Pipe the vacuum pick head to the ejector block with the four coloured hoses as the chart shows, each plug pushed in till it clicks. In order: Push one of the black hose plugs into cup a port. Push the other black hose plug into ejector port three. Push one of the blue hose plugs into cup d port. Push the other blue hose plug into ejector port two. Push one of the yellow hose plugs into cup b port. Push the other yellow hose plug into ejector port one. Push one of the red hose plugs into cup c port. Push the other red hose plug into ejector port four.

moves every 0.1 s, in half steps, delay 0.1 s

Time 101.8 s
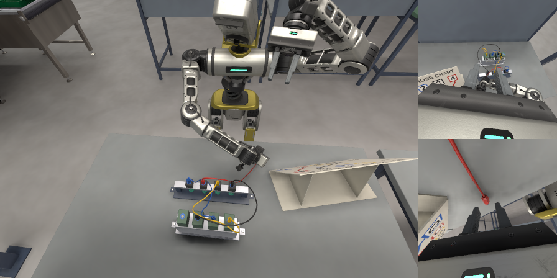C553 R556705378547575547430500571034e475644393 L542580359468561427409502541035e618589398

R504516502
R501510502
hold
hold
R500500500502500499466
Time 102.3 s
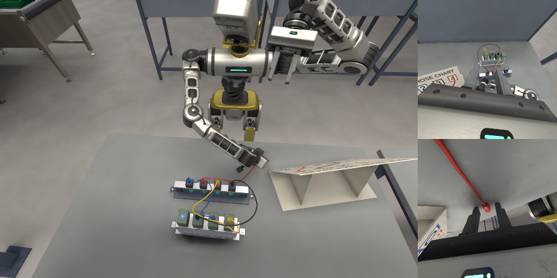C553 R557708378547575547430500571034e476645393 L542580359468561427409502541035e618589398

hold
hold
hold
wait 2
R500484500
R499466498
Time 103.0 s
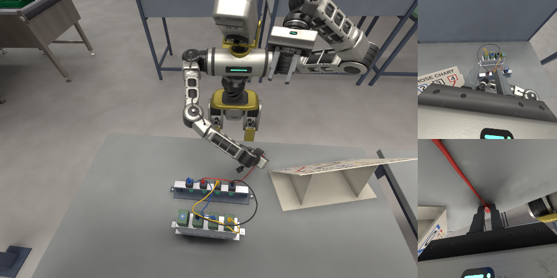C553 R557708378547574547430500571015e475645393 L542580359468561427409502541035e618589398

R497442495497500500500
R494424492496500501500
R489404484491500501500
R479392473487498502500
R469392459481496504500
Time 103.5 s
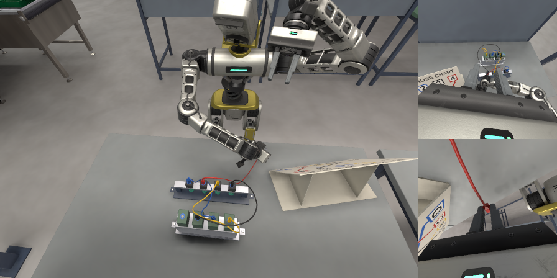C553 R555688375547577543430503571015e469631391 L542580359468561427409502541035e618589398

R458402447475496506500
R450414435470496506500
R441424426466494507500
R432436421462494509500
R428446414459492511500
